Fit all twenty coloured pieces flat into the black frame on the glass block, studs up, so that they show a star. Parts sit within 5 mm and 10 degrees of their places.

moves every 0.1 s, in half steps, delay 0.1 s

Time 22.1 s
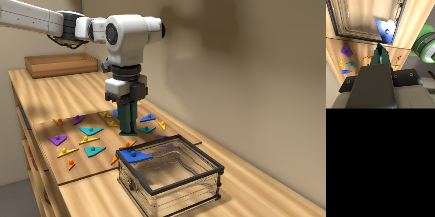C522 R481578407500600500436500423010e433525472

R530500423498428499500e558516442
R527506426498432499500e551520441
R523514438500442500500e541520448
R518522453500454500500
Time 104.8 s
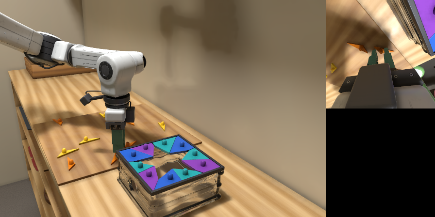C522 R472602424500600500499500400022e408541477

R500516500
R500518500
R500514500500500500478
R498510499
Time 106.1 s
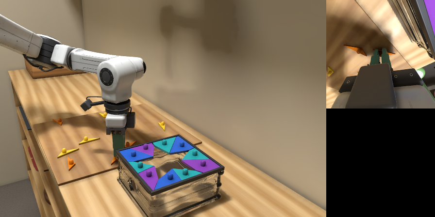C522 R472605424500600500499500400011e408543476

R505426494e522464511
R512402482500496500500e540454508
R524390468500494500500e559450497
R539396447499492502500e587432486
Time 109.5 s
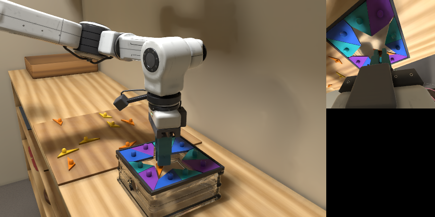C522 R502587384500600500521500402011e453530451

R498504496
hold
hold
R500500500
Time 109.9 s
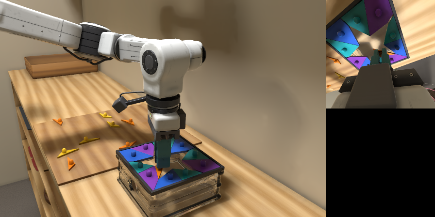C522 R502588383500600500521500402011e453531450

hold
hold
R500500500500500500511
hold
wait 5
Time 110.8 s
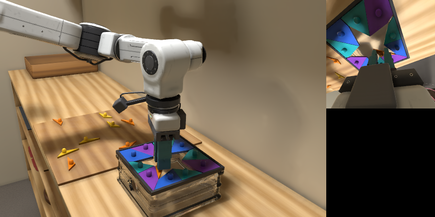C522 R502588383500600500521500402022e453531450

hold
R498488499
R496476505
R488468527500496500500e488482524
R477468553500488500500e470482545
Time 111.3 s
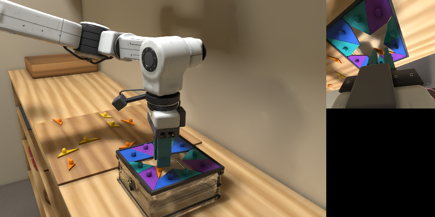C522 R501586384501600500520500402022e453530451

R464478584500482500500e444492568
R453490607499478502500e422504578
R447498617499476502500e407508581
R446504619502474501500e401504576
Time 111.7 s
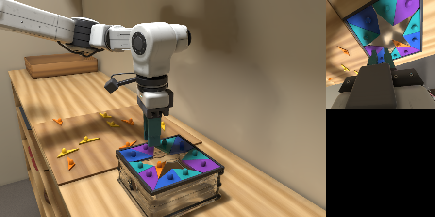C522 R496581397501600500530500405022e442528464

R445506620502474501500
R446508622500476500500
R446512622500476500500
R447514620502474501500e392500540
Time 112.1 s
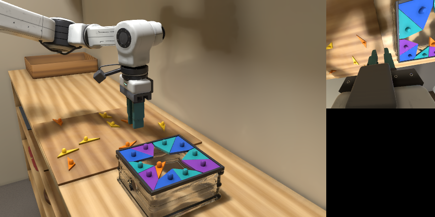C522 R484582422500600500547500412022e419530478

R446516619500474503500e395496533
R447516620499476502500e397498524
R447518620500476500500e402500515
R447520620502474501500e410500509
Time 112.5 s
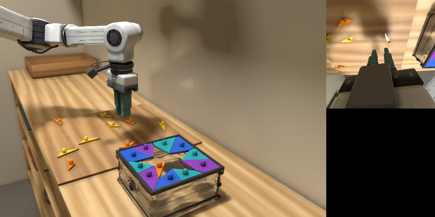C522 R471586451500600499564499423022e396531485

R446522619502474501500e417502504
R447524617500476500500e425502500
R448528616500476500500e436502496
R451532610502476501500e448504494
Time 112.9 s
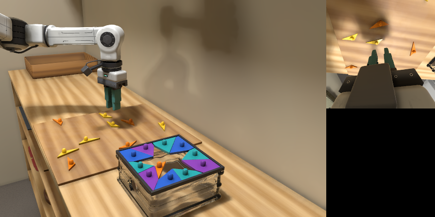C522 R460590476500600499577500436022e377531486

R458536592502480501500e464508493
R468538570501486498500e477512494
R482534540501492498500
R492526516
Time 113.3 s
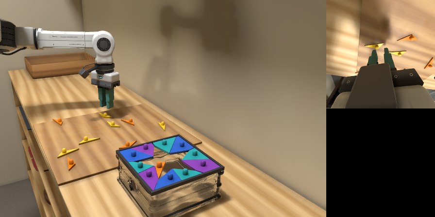C522 R451598496500600499586500448022e369533484

R500514503
hold
hold
hold
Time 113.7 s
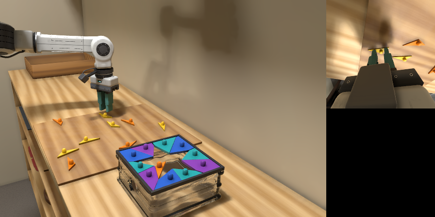C522 R450602498500600500586500449022e369534483

hold
R500506500
R500514500
R501518498
R500516500500500500478
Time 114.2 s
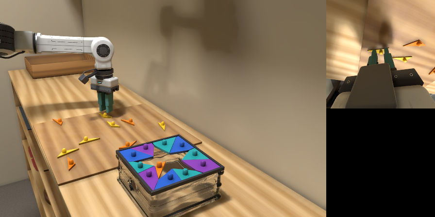C522 R450603498500600500586500449022e369535483

R500510500
R500506500
hold
hold
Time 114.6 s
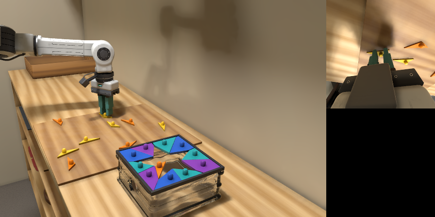C522 R450605498500600500586500449019e369536483

hold
hold
R500488500
R500476497
R506458484500496500500
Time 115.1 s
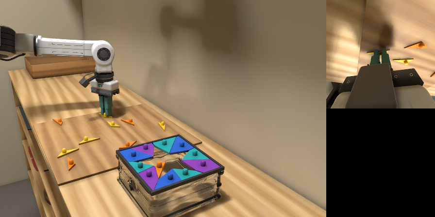C522 R450605498500600500586500449010e369536483

R514444467500494500500
R528438438500490500500e520478511
R537442414499484502500e534482510
R544450396499482502500e549492507
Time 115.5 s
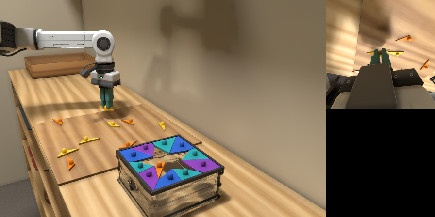C522 R453594491501600500588500453010e370533484

R545458389500480500500e557502503
R546466385500480500500e568506499
R549470385500480500500e579508495
R550474383499480502500e586510490
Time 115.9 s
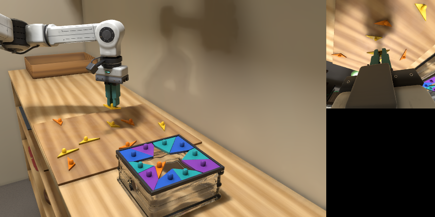C522 R461586471500600501594500465010e382532485

R550478383498480499500e594492490
R548480382500480500500e600478489
R548484382500480500500e604488477
R550486380498478499500e605502465
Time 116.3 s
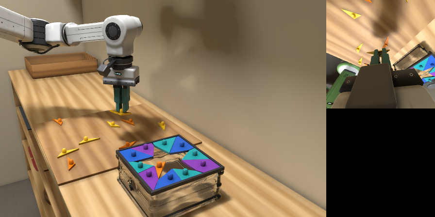C522 R474580443500600501598500480010e402530484

R551490381498478499500e609480463
R548494382500480500500e611478454
R548494382500480500500e605492442
R549500385498480499500e596506431
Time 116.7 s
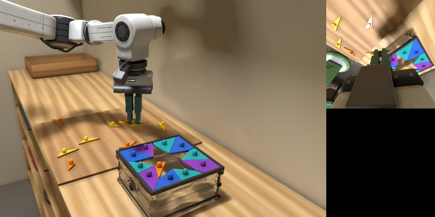C522 R484578418499600501600501496010e426527475

R546506390498480499500e586508428
R539512405498482499500
R530514426500488500500
R520518454500492500500
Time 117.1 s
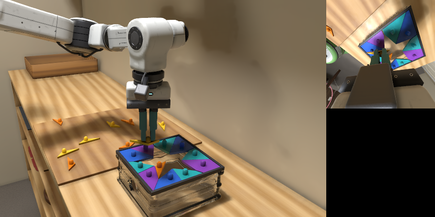C522 R494579395499600500599501510010e445529461

R511518478
R504510493
R500502497
hold
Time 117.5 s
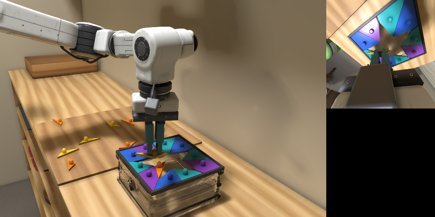C522 R497582389499600500599501514010e449531455

hold
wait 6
R500502500
R500506500
R498510499500500497500
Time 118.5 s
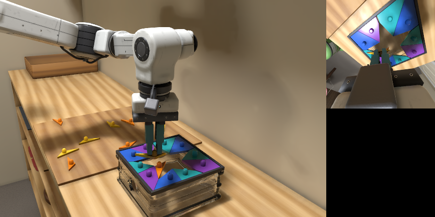C522 R497583389499600500599501514010e449531455

R498512499
R500512500
R502510501
R500510500
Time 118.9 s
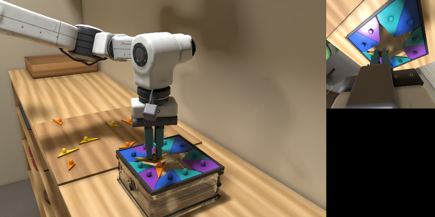C522 R497585389501600500599499514010e448533455

R498508499
R498506499
R498504499
R498504499
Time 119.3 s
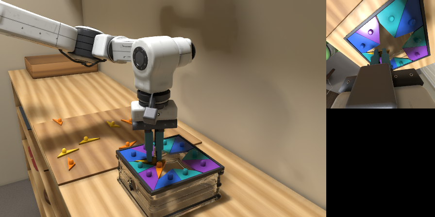C522 R497587389501600500599499514010e448534455

hold
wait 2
R501500498500500500512
hold
hold
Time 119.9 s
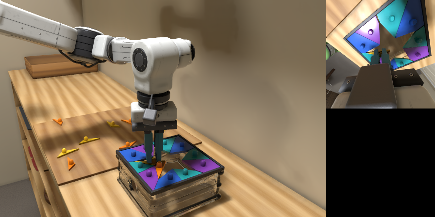C522 R497588389501600500599499514010e447534455

hold
hold
hold
hold
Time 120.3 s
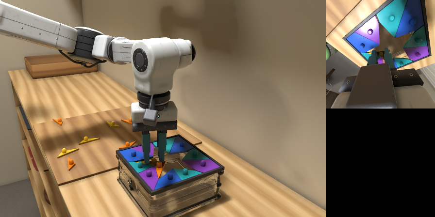C522 R497588388501600500599500514022e448534455

hold
R499488502e503488503
R498476506e502480507
R494468529500508500500
R488468558500518500500
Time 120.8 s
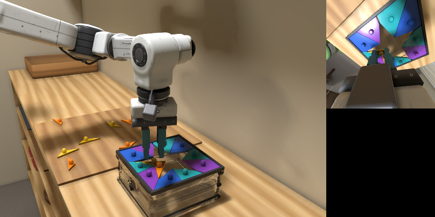C522 R497585389501600500599499513022e448532455

R480478593500528500500
R474492613502536501500e429480574
R472502628502540501500e416484573
R473508630499540502500e411486567
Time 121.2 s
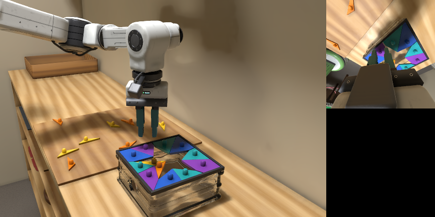C522 R492581410501600500600499491022e437529467

R471514629499540502500e410486558
R471516629502540501500e414486548
R474520629502540501500e414490541
R474522629500540500500e421490533
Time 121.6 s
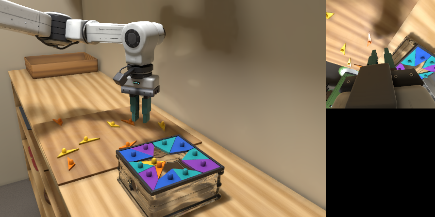C522 R487584434500600500594500466022e418526480

R472526628500540500500e426492527
R472528628500540500500e435496519
R473534623500540500500e444498514
R476536617503538500500e454502509
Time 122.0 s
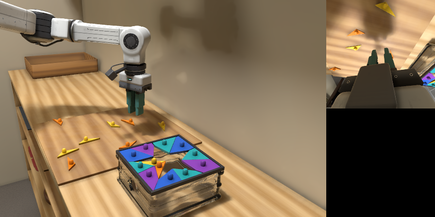C522 R480590465500600499578500437022e402524486

R478540599503532500500e468506504
R484542575500524500500e482510500
R490536544500514500500
R496528517
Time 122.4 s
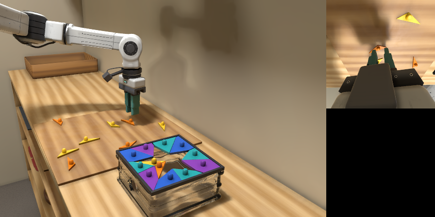C522 R476599484500600499563500422022e395526487

R500516503
hold
hold
hold
hold
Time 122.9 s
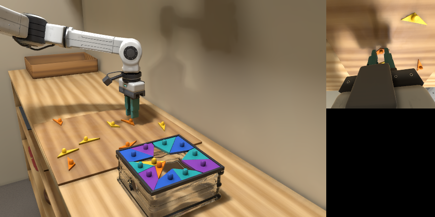C522 R476602485500600500562500422022e395527486

hold
R500506500
R500514500
R500518497
R498516499500500500478
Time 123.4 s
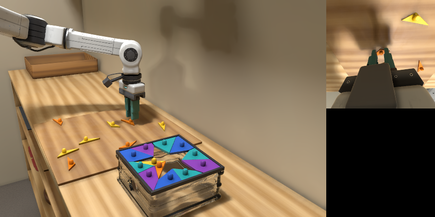C522 R476604485500600500562500422022e395528486

R500510500
R500506500
R500502500
hold
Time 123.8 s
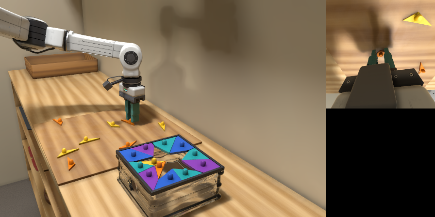C522 R476606485500600500562500422018e395530485

hold
hold
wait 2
R500488500
R501474496
